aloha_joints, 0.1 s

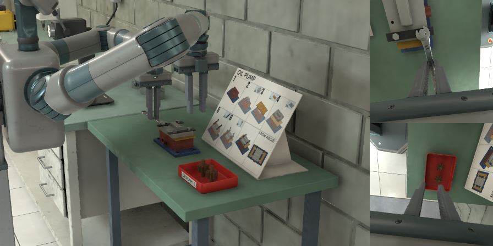R joints 138 53 -121 118 -62 87 147, 479 -302 244, 1 0 -100, 100 0 1, 30. L joints 94 37 -89 118 96 -91 -7, 510 138 92, -3 -2 -100, -100 -3 3, 14. Torso joints 643. Camera -249 -1834 756, 39 87 -31, 91 -41 0
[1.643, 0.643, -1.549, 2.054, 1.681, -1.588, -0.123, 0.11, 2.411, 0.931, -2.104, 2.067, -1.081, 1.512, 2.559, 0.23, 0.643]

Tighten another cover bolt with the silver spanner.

[1.654, 0.628, -1.556, 1.991, 1.669, -1.589, -0.406, 0.00, 2.413, 0.928, -2.102, 2.058, -1.076, 1.518, 2.554, 0.23, 0.639]
